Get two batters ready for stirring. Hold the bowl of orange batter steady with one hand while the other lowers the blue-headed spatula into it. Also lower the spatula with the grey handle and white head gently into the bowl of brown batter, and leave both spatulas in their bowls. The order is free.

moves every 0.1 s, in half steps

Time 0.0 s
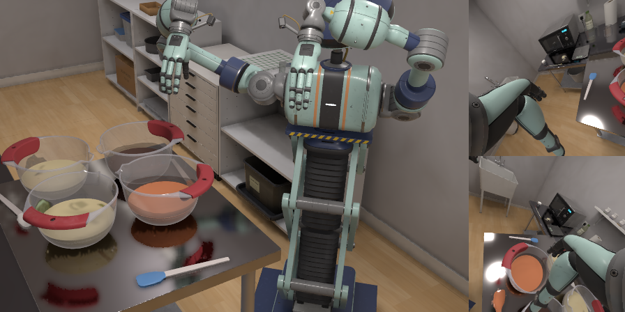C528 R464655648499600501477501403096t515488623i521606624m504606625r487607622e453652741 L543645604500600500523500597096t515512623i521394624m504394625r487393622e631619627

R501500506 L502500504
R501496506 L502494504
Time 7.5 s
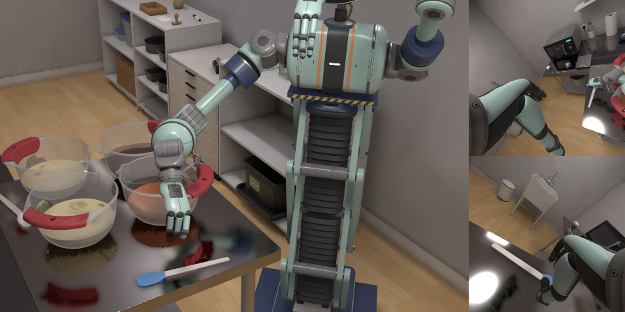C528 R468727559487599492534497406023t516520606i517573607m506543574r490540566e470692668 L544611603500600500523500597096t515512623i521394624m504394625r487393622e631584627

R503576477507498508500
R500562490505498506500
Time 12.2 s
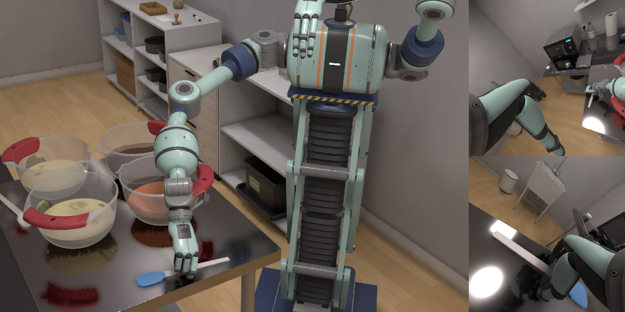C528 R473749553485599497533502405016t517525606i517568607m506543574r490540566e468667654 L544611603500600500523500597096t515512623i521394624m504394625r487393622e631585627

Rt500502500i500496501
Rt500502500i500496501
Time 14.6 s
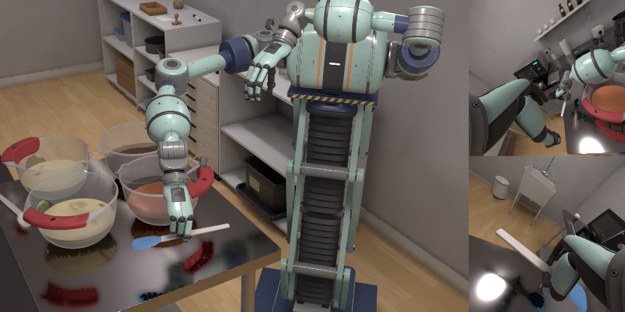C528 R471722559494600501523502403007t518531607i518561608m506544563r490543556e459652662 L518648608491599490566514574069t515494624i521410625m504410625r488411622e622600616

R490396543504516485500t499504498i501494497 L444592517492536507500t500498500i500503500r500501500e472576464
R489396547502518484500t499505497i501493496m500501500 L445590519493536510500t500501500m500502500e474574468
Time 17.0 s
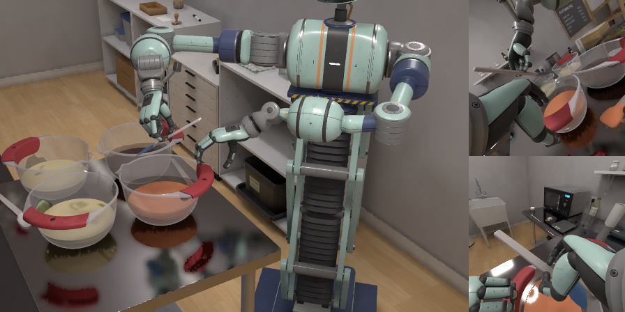C528 R460682612546588486461506408007t517531606i518562608m506545563r490543556e444647727 L488703621466594496593534512067t515494624i521412625m504412625r488412622e608662607

hold
L493518502500504500500
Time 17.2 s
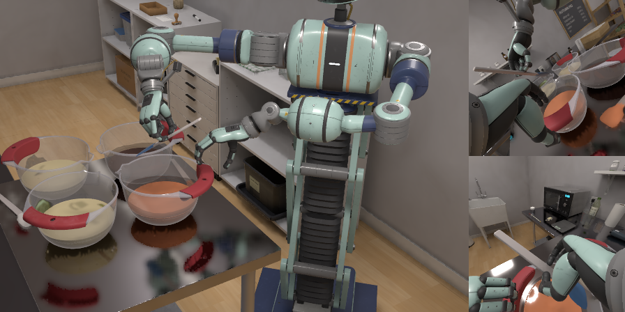C528 R460682612546588486461506408007t517531606i518562608m506545563r490543556e444647727 L488703621466594496593535512067t515494624i521412625m504412625r488412622e608662607

L484536501500508500500e487524510
L483542499500508500500e486540515
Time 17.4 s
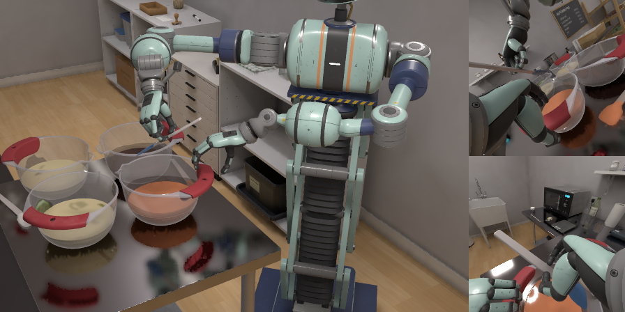C528 R460682612546588486461506408007t517531606i518562608m506545563r490543556e444647727 L486708621466594497594534509067t515494624i521412625m504412625r488412622e607664608

L484542501500506500500e486534515
L488536503500504500500
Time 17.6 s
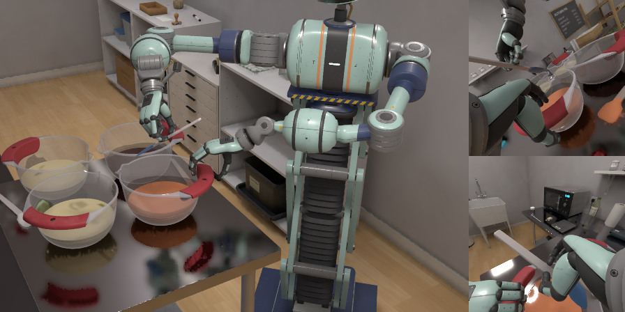C528 R460682612546588486461506408007t517531606i518562608m506545563r490543556e444647727 L484712621466594498594534507067t515494624i521412625m504412625r488412622e605668609

L494526505
L498514506
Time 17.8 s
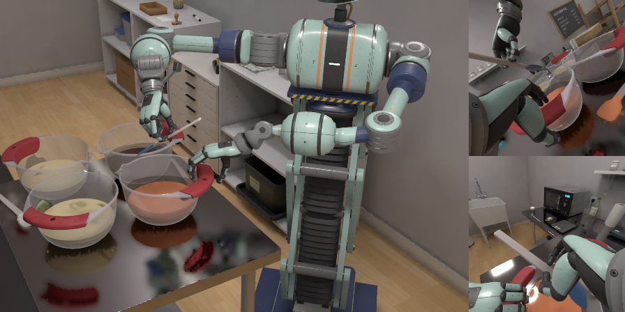C528 R460682612546588486461506408007t517531606i518562608m506545563r490543556e444647727 L483715621466594498594534507067t515494624i521412625m504412625r488412622e604670610

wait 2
Lt500498500i500502500m500502500r500502500
Lt500495500i500506500m500505500r500505500
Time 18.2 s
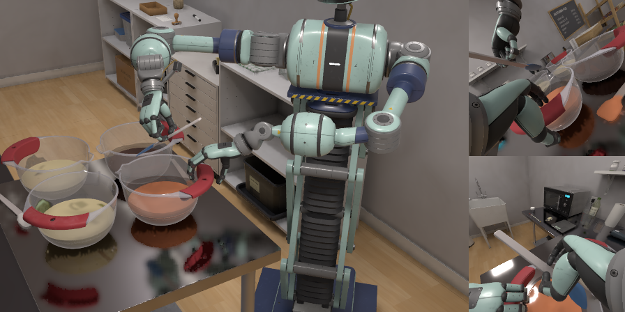C528 R460682612546588486461506408007t517531606i518562608m506545563r490543556e444647727 L483715621465594498594535507067t515494624i521412625m504412625r488412622e604670611

Lt500492500i500509500m500508500r500508500
Lt500490500i500510500m500510500r500510500
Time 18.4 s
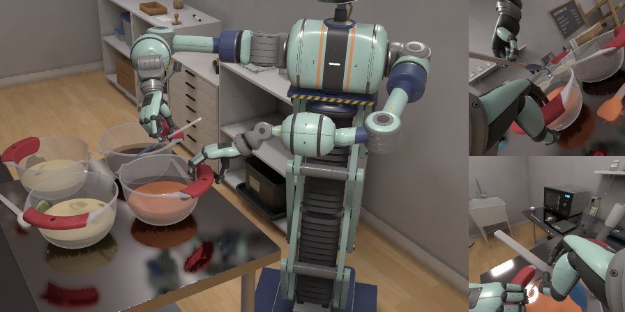C528 R460682612546588486461506408007t517531606i518562608m506545563r490543556e444647727 L483715621465594498594535507057t515490624i521418625m504417625r488417622e604670611

Lt500489500i500510500m500511500r500511500
Lt500490500i500511500m500511500r500511500
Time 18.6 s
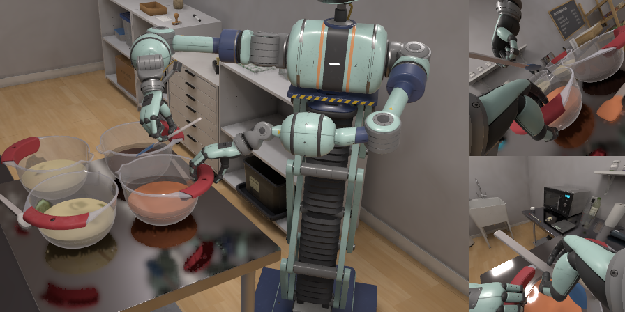C528 R460682612546588486461506408007t517531606i518562608m506545563r490543556e444647727 L483715621465594498594535507044t515483624i521424625m504424625r488424622e604670611

Lt500490500i500511500m500511500r500511500
Lt499491500i500505500m500505500r499500500
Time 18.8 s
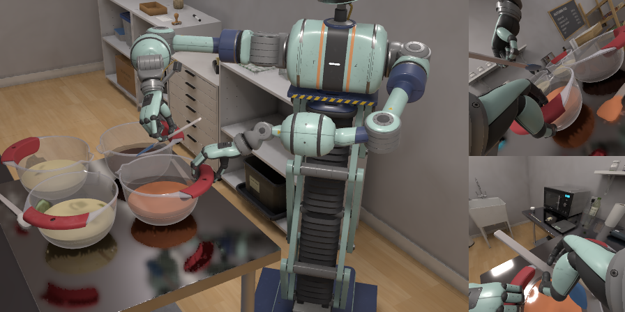C528 R460682612546588486461506408007t517531606i518562608m506545563r490543556e444647727 L483715621465594498594535506031t516477625i521431625m504431625r488428622e604670611

Lt499500500i500501500m500505500r500499499
Lt500495498i500503499m500501499r500503499
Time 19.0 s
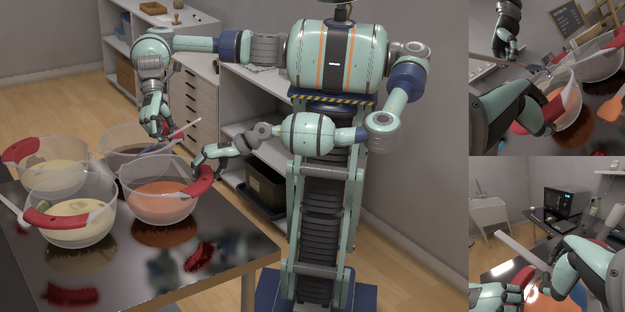C528 R460682612546588486461506408007t517531606i518562608m506545563r490543556e444647727 L483715621465594498594535506030t515476625i521431626m504432626r487427622e604670611

Lt501489497i500508498m500503498r501503499
Lt502484496i500511497m500505498
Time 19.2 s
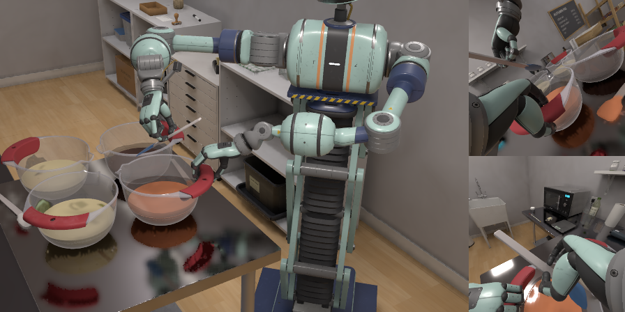C528 R460682612546588486461506408007t517531606i518562608m506545563r490543556e444647727 L483715621465594498594535506028t515475624i521432625m504432625r487428622e604670611

L504500505r500503499
Lm500505499
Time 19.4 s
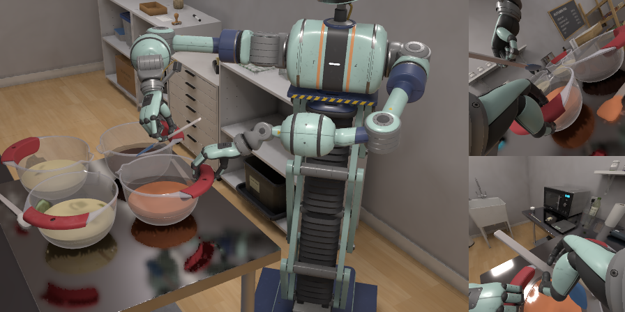C528 R460682612546588486461506408007t517531606i518562608m506545563r490543556e444647727 L483715621465594498594535506026t516474624i521433625m504433625r488428621e604671611

hold
Lr500502500
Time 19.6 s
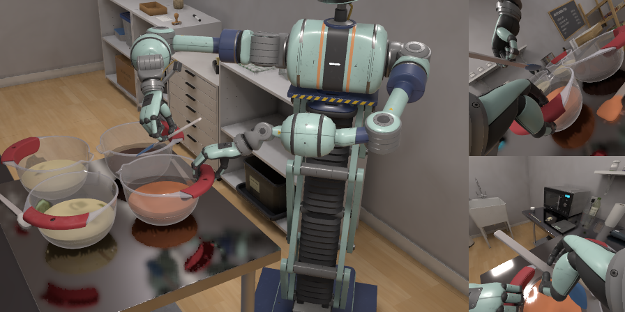C528 R460682612546588486461506408007t517531606i518562608m506545563r490543556e444647727 L483715621465594498593535506026t516475624i521434625m504433625r488428621e604671611

Lt501485496
R500502503
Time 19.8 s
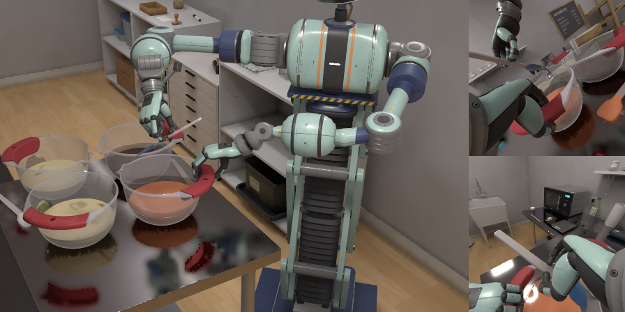C528 R460682612546588486461506408007t517531606i518562608m506545563r490543556e444647727 L483715621465594498593535506026t516475624i521434625m504433625r488429621e604671611

R496518502501502498500
R492538501501504498500
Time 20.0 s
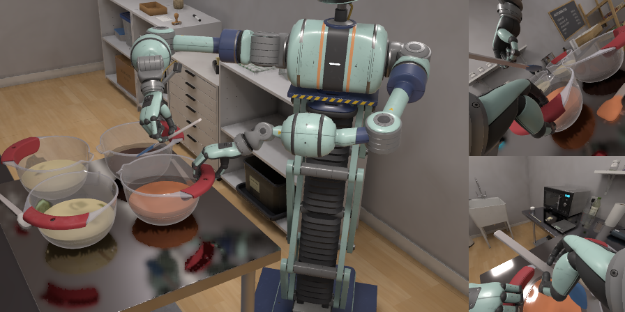C528 R460684612546588486460507408007t517531606i518562608m506545563r490543556e444647727 L483715621465594498593535506026t516474624i521434625m504433625r488429621e604671611

R490550500501504498500
R490556503501504498500
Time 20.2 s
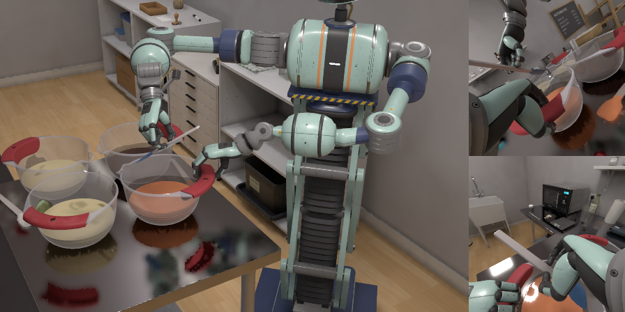C528 R459689612546588486459507409007t517531606i518562608m506545563r490543556e444648727 L483715621465594498593535506025t516474624i521434625m504434625r488429621e604671611

R494560505
R498558506501504498500
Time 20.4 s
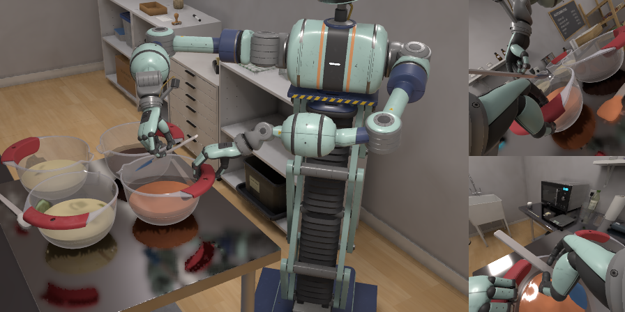C528 R458696612547587486458508410007t517531606i518562608m506545563r490543556e444648727 L483715621465594498593535506025t516474624i521434625m504434625r488429621e604671611

R501558506501504498500
R504556505500504500500
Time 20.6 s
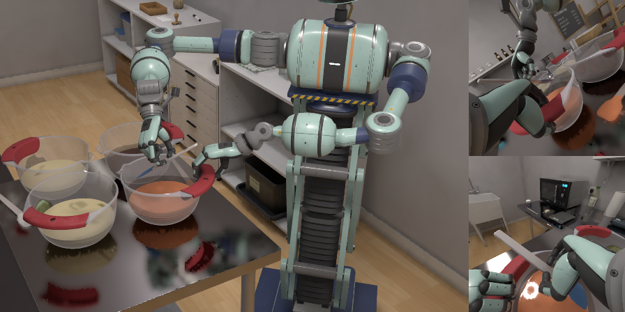C528 R458702612547587486457509410007t517531606i518562608m506545563r490543556e444649727 L483715621465594498593535506025t516474624i521434625m504434625r488429621e604671611

R506554505500504500500
R508554506501502498500
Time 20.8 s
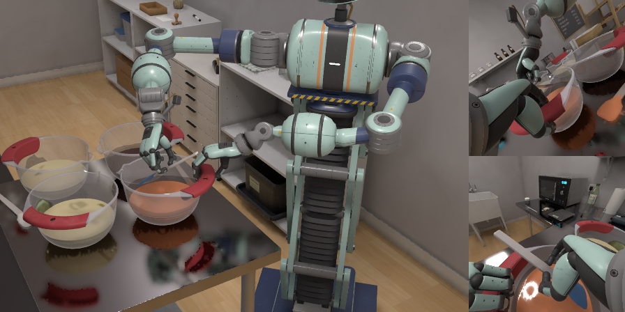C528 R459708613547587485456509411007t517531606i518562608m506545563r490543556e444649726 L483715621465594498593535506025t516474623i521434625m504434625r488429621e604671611

R509548505501502498500
R508542503
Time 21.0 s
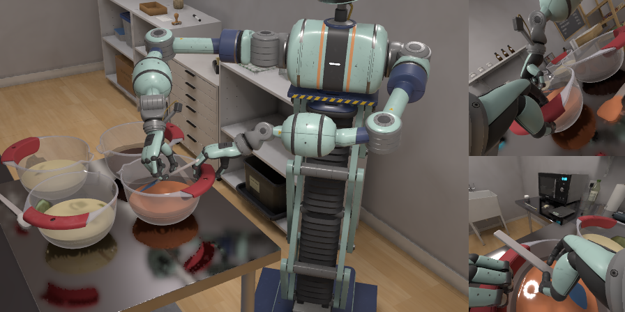C528 R460714613547587486455510411007t517531606i518562608m506545563r490543556e444649725 L483715621465594498593535506025t516474623i521435625m504434625r488429621e604671611

R508536503500502500500
R506530505
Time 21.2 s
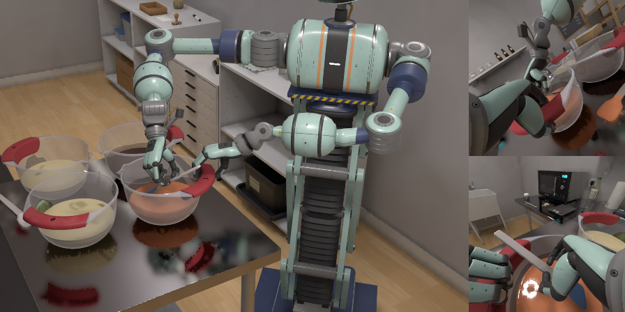C528 R460718613547587486455510411007t517531606i518562608m506545563r490543556e444650724 L483715621465594498593535506025t516474623i521435625m504434625r488429621e604671611

R506526505
R506522505
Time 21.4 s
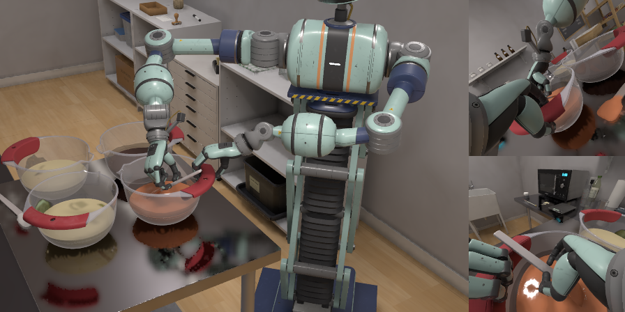C528 R461721613547587485454510412007t517531606i518562608m506545563r490543556e443650723 L483715621465594498593535506025t516474623i521435625m504434625r488429621e604671611

R505518504500502500500
R503516502
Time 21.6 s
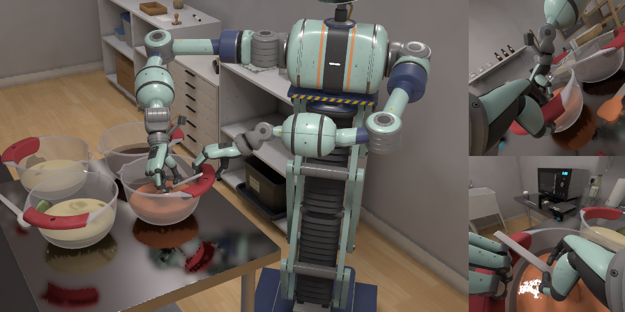C528 R462723614547587485454510412007t517531606i518562608m506545563r490543556e443650723 L483715621465594498593535506025t516474623i521435625m504434625r488429621e604671611

R503514502
R503512502
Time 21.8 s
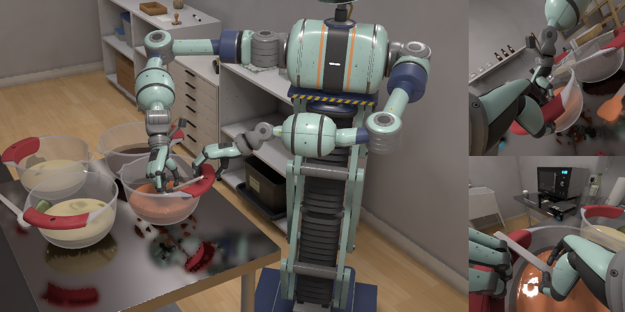C528 R462725613547587485454510412007t517531606i518562608m506545563r490543556e443651722 L483715621465594498593535506025t516474623i521435625m504434625r488429621e604671611

R502510504
R500508503
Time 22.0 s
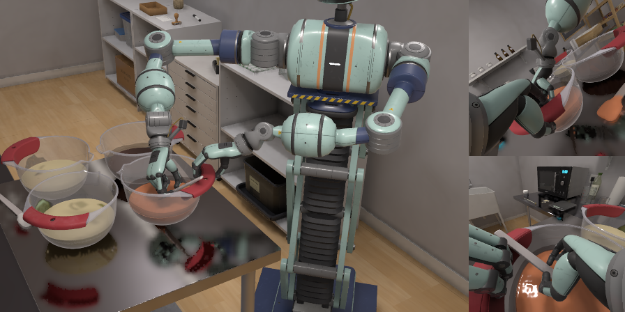C528 R462726613547587485454510412007t517531606i518562608m506545563r490543556e443651722 L483715621465594498593535506025t516474623i521435625m504434625r488429621e604671611

R500504503
hold
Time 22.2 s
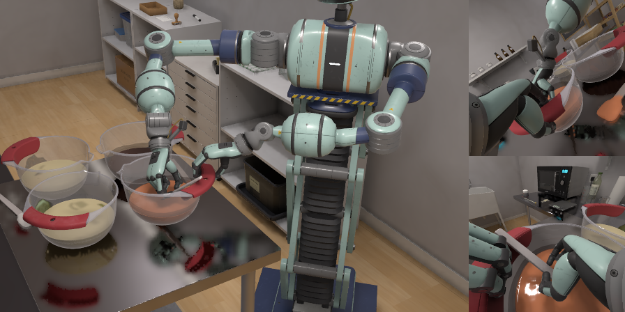C528 R462727613547587485454510412007t517531606i518562608m506545563r490543556e443651721 L483715621465594498593535506025t516474623i521435625m504434625r488429621e604671611

hold
hold
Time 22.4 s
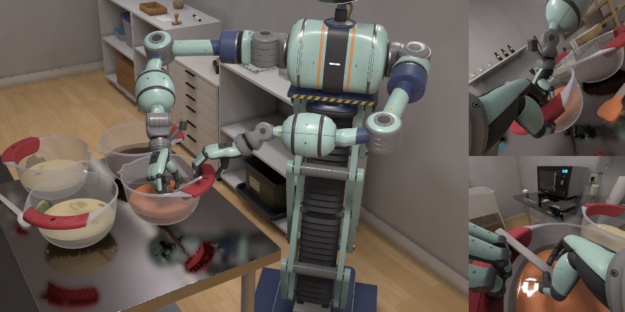C528 R462727613547587485454510412007t517531606i518562608m506545563r490543556e443651721 L483715621465594498593535506025t516474623i521435625m504434625r488429621e604671611

hold
R500500503
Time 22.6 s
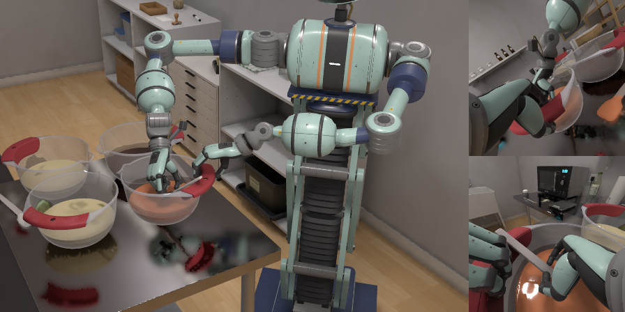C528 R462727613547587485454510412007t517531606i518562608m506545563r490543556e443651721 L483715621465594498593535506024t516474623i521435625m504434625r488429621e604671611

R500500500
hold
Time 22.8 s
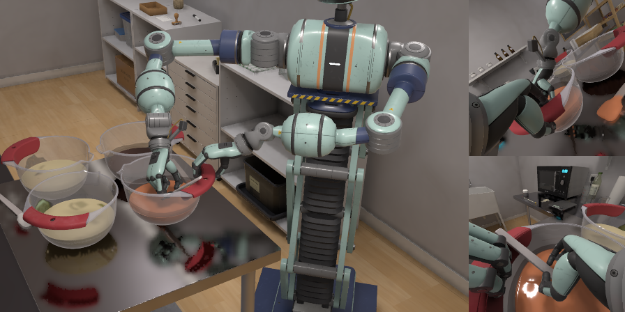C528 R462727613547587485454510412007t517531606i518562608m506545563r490543556e443651721 L483715621465594498593535506024t516474623i521435625m504434625r488429621e604671611

hold
hold
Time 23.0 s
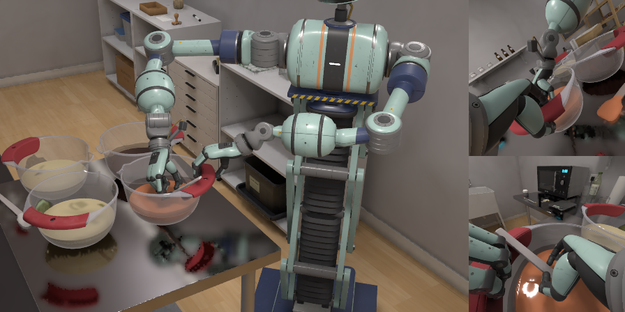C528 R462727613547587485454510412007t517531606i518562608m506545563r490543556e443651721 L483715621465594498593535506024t516474623i521435625m504434625r488429621e604671611

Rt500501500i501497499
Rt499500500i500499500
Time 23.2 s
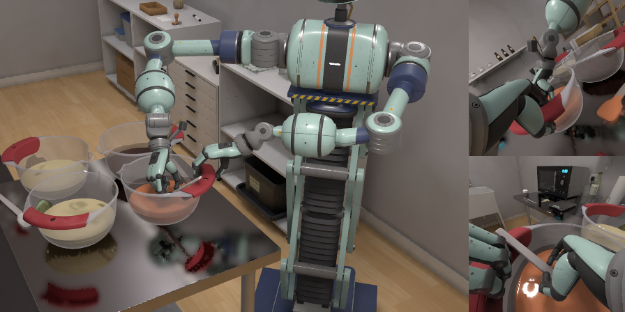C528 R462727613547587485454510412007t517531606i518562608m506545563r490543556e443651721 L483715621465594498593535506024t516474623i521435625m504434625r488429621e604671611

Rt500499500i500501500
hold
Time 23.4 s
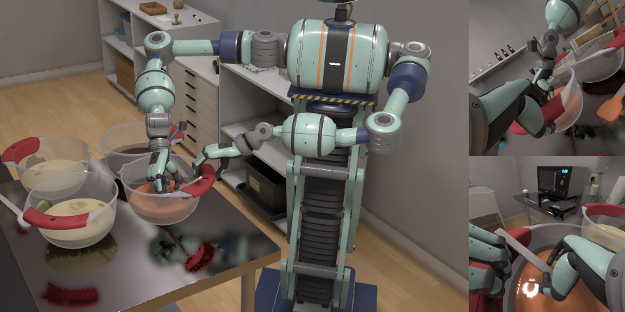C528 R462727613547587485454510412008t517531607i518562608m506545563r490543556e443651721 L483715621465594498593535506024t516474623i521435625m504434625r488429621e604671611

Rt500498500i499502500 Lt501486497i499508498m500504498r500503500
hold
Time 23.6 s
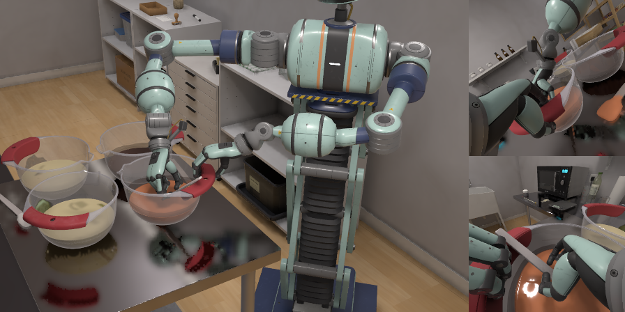C528 R462727613547587485454510412009t517530606i518563608m506545563r490543556e443651721 L483715621465594498593535506024t516474623i521435625m504434625r488429621e604671611

Rt500495501i499505500m500499502r500499502
Rt500495500i500506499m500499505r500499505
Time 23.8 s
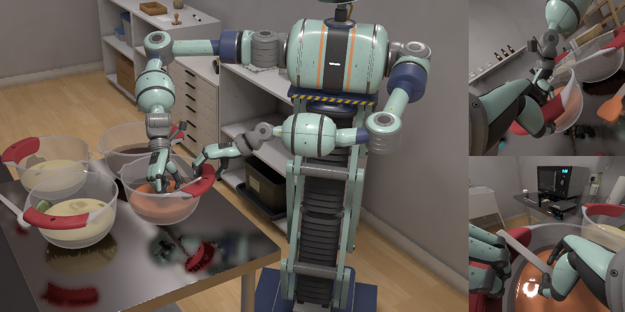C528 R462727613547587485454510412012t517528607i517565608m506545564r490543557e443651721 L483715621465594498593535506024t516474623i521435625m504435624r488430622e604671611

Rm500498507r500499505
Ri500502500m500499507r500499505
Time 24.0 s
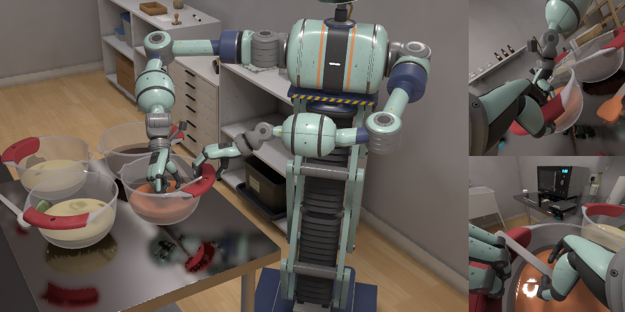C528 R462727613547587485454510412017t517525607i517569607m506543568r490542561e443651721 L483715621465594498593535506024t516474623i521436624m504435624r488430622e604671611

R499492504t499498500i499502501m500500505r500499504 Lt501493499i500503500m500501500
R497478508t499496500i499504500m500501503r500499504 Lt500501500i500499500m500500501r500499500
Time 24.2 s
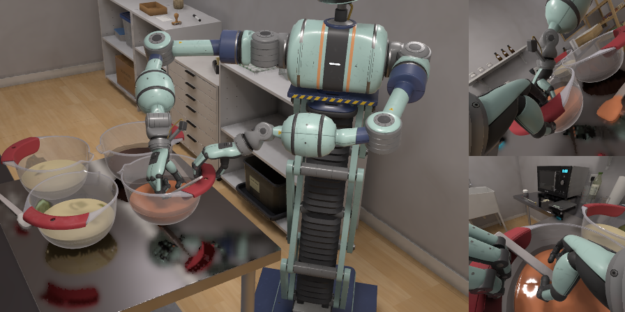C528 R462727613547587485454510412017t517524607i517570608m506543572r490541563e443651721 L483715621465594498593535506024t516474624i521436625m504435624r488430622e604671611

R494462511 Lm500499500
R493448512m500500501 Li500499500
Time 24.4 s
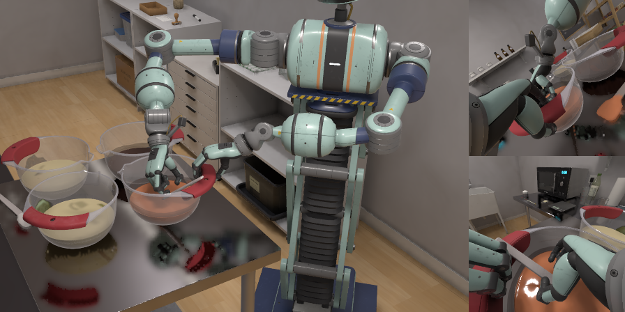C528 R461723614547587485454510412022t516521607i517572608m506544573r490541566e443650724 L483715620465594498593535507028t515478624i521435625m504435625r488430622e604671611

R497434520503504502500 Lt500498500i500499500m500498500r500498500
R500420533506508505500 Lt500498500i500498500m500498500
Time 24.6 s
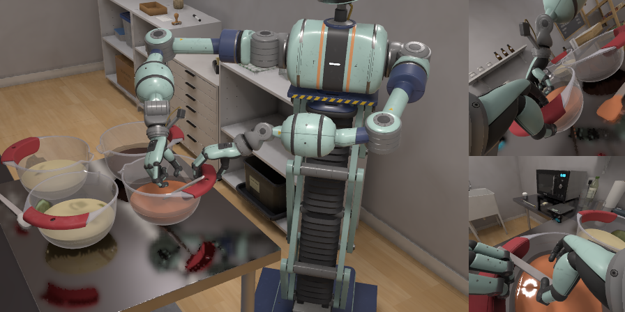C528 R461716615546587485452510413023t516520607i517573607m506543574r490541566e444650727 L483715620465594498594535507030t515479624i521434625m504434624r488429622e604671611

R506416548511512509500 Lt500501500i500494500m500494500r500495500
R512422560517518513500 Lt500506500i500489501m500490501r500492500
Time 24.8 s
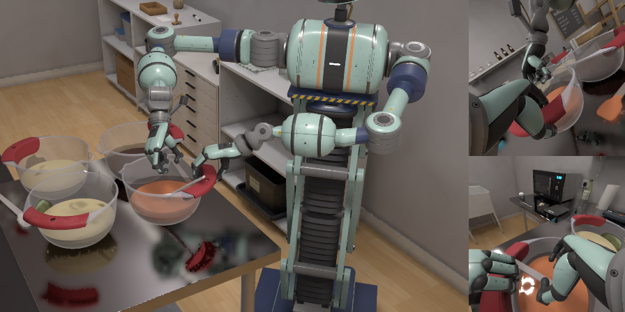C528 R461707620543589487448512415023t516520607i517573607m506543574r490541566e445649733 L483715620465594498594535507034t515481624i521432625m504431624r488427622e604671611

R518436562522522514500 Lt500511500i500487501m500487501r500490500
R522450560523524515500e497504485 Lt500513500i500488501m500489501r500491500e494492501
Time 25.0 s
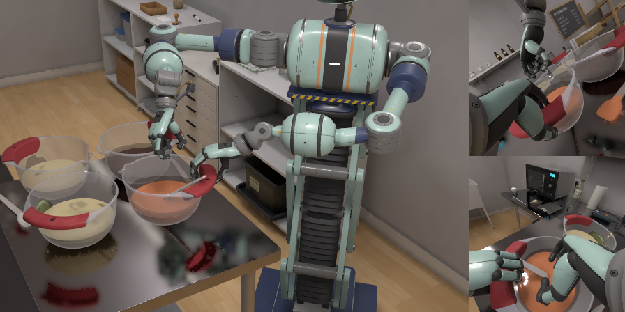C528 R462700627537593490441515421023t516520607i517573607m506543574r490541566e446648736 L483715621465594498594535507047t515486624i521423626m504423625r488420622e604670611

R521464554523524515500 L504494505t500508500i500493500m500493500r500495500
R520474553526526515500 L509482505t500501500
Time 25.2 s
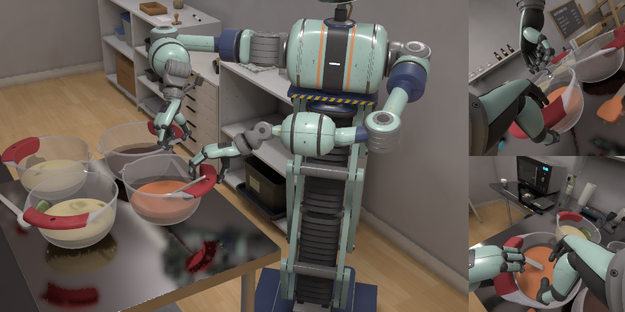C528 R464696632530595495433518428023t516520607i517573607m506543574r490541566e446650737 L483714621465594498594535507061t515493624i521417626m504417625r487416622e604670610

R522486550526524512500 L514470505t500497500
R522494547526524512500 L516460505i500499500
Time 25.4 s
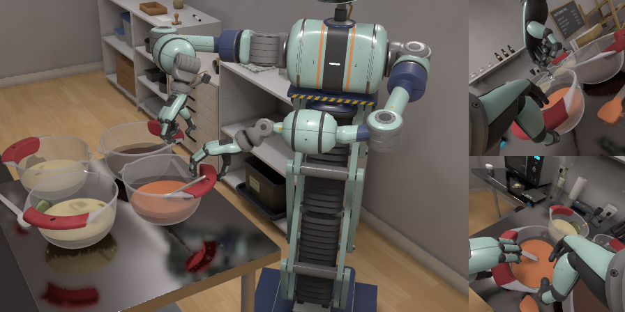C528 R466695638526597501426521436023t516520607i517573607m506543574r490541566e446649735 L484711621465594498594535507060t515492624i521417626m504416625r487416622e605668609

R520502546527524511500 L522448504
R520512546525524509500 L530440503
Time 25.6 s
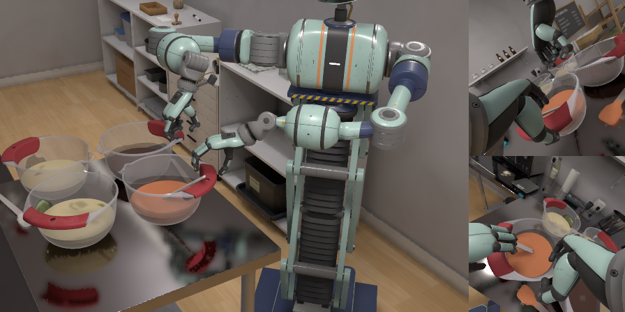C528 R468695643522597508419523446023t516520607i517573607m506543574r490541566e445648732 L486706621465594498594535507059t515491624i521416626m504416625r487416622e607665608

R522524547525526509500 L542432502
R521534549525526509500 L557430498
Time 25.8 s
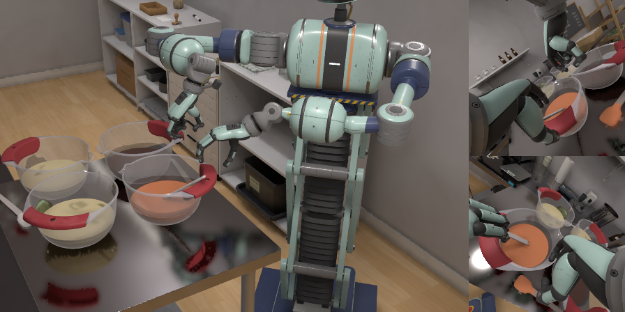C528 R470697648519597515413524456023t516520607i517573607m506543574r490541566e444647729 L490699620465594498594535507059t515490624i521416626m504416625r487416622e611661606

R519552550524524511500 L568432494
R519572550520522513500 L576440493e565456477
